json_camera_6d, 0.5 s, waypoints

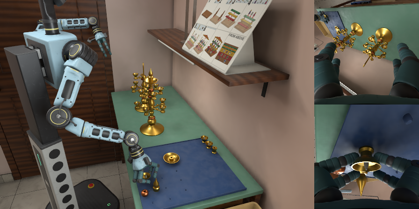R -31 352 1001, 40 91 11, 64 -36 69, 22, tips 19 -19 109, 19 19 109, -19 20 109, -19 -20 109. L -349 -366 1526, 41 91 -2, -7 5 100, 112, tips 19 66 131, 19 -66 131, -19 -66 131, -19 66 131. Base. Camera 782, -1 -89 -45
{"right": {"position": [-0.031, 0.352, 1.001], "rotation": [-0.662, 0.204, 0.721, 0.636, -0.356, 0.685], "gripper": 0.022, "thumb": [0.019, -0.019, 0.109], "index": [0.019, 0.019, 0.109], "middle": [-0.019, 0.020, 0.109], "ring": [-0.019, -0.020, 0.109]}, "left": {"position": [-0.349, -0.366, 1.526], "rotation": [-0.907, 0.412, -0.084, -0.069, 0.052, 0.996], "gripper": 0.112, "thumb": [0.019, 0.066, 0.131], "index": [0.019, -0.066, 0.131], "middle": [-0.019, -0.066, 0.131], "ring": [-0.019, 0.066, 0.131]}, "base": [0.000, 0.000, 0.000]}

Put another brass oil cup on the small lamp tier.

{"right": {"position": [-0.030, 0.352, 1.001], "rotation": [-0.672, 0.210, 0.710, 0.622, -0.360, 0.695], "gripper": 0.018, "thumb": [0.019, -0.018, 0.109], "index": [0.019, 0.017, 0.108], "middle": [-0.019, 0.011, 0.109], "ring": [-0.019, -0.011, 0.109]}, "left": {"position": [-0.350, -0.366, 1.526], "rotation": [-0.907, 0.412, -0.084, -0.069, 0.051, 0.996], "gripper": 0.112, "thumb": [0.019, 0.066, 0.131], "index": [0.019, -0.066, 0.131], "middle": [-0.019, -0.066, 0.131], "ring": [-0.019, 0.066, 0.131]}, "base": [0.000, 0.000, 0.000]}
